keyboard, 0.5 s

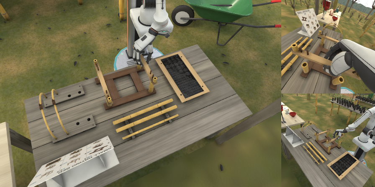R 80 953 778, 11 94 -31, -93 -1 -38, 24, tips 21 43 176, 34 88 178, 8 88 178, -14 61 79, -31 60 72. Base. Camera 1189, 5 87 49, 100 -6 0

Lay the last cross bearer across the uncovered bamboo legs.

> d14 f23 w6 x15
